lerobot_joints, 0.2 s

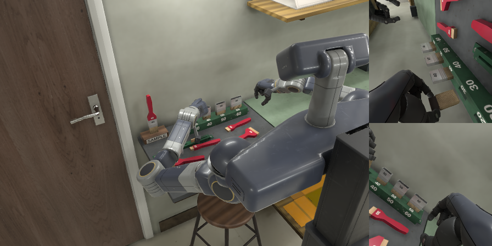R joints 64 77 -84 108 44 -58 45, 566 -240 161, 29 2 -96, 95 9 30, 16, tips 15 25 124, 15 68 125, 6 44 74, -10 40 66, -21 39 60. L joints 29 64 -79 75 54 -25 -59, 692 34 120, 86 2 -50, -5 100 -4, 13, tips 16 -28 124, 16 -66 126, 7 -45 63, -10 -43 56, -22 -42 51. Torso joints 521. Base. Camera -401 527 959, 74 -30 -60, -42 -90 -7
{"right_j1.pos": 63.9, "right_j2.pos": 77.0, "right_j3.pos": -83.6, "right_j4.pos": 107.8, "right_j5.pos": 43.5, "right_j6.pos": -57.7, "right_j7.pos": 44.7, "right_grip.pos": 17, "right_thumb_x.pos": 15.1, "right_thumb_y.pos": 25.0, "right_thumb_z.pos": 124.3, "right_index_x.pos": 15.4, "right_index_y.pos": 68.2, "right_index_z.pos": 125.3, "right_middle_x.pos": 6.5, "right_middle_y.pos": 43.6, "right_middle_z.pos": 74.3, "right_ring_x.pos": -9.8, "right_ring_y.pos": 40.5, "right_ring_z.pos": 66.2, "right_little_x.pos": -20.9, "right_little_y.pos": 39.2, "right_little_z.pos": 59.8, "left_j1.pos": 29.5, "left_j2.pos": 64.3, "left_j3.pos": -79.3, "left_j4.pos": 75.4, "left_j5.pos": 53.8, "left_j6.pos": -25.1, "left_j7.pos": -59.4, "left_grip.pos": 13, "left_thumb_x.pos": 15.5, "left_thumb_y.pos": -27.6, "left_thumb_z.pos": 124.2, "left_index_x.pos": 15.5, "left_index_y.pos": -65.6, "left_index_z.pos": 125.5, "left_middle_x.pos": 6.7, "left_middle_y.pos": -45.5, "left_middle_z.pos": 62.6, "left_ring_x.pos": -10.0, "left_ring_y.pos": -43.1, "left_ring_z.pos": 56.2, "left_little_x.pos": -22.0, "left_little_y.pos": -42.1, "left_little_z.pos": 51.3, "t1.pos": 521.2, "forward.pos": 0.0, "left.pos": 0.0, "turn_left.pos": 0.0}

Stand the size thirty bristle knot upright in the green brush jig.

{"right_j1.pos": 64.0, "right_j2.pos": 77.0, "right_j3.pos": -83.6, "right_j4.pos": 107.9, "right_j5.pos": 43.5, "right_j6.pos": -57.8, "right_j7.pos": 44.7, "right_grip.pos": 16, "right_thumb_x.pos": 15.2, "right_thumb_y.pos": 24.9, "right_thumb_z.pos": 124.3, "right_index_x.pos": 15.3, "right_index_y.pos": 67.9, "right_index_z.pos": 125.2, "right_middle_x.pos": 6.4, "right_middle_y.pos": 43.7, "right_middle_z.pos": 74.5, "right_ring_x.pos": -9.8, "right_ring_y.pos": 40.5, "right_ring_z.pos": 65.5, "right_little_x.pos": -20.6, "right_little_y.pos": 39.2, "right_little_z.pos": 60.0, "left_j1.pos": 27.5, "left_j2.pos": 65.2, "left_j3.pos": -81.7, "left_j4.pos": 71.8, "left_j5.pos": 56.2, "left_j6.pos": -20.6, "left_j7.pos": -64.9, "left_grip.pos": 0, "left_thumb_x.pos": 15.9, "left_thumb_y.pos": -33.5, "left_thumb_z.pos": 123.0, "left_index_x.pos": 15.9, "left_index_y.pos": -58.7, "left_index_z.pos": 124.1, "left_middle_x.pos": 6.7, "left_middle_y.pos": -44.9, "left_middle_z.pos": 64.1, "left_ring_x.pos": -10.0, "left_ring_y.pos": -42.1, "left_ring_z.pos": 57.2, "left_little_x.pos": -21.0, "left_little_y.pos": -41.1, "left_little_z.pos": 52.3, "t1.pos": 521.2, "forward.pos": 0.0, "left.pos": 0.0, "turn_left.pos": 0.0}
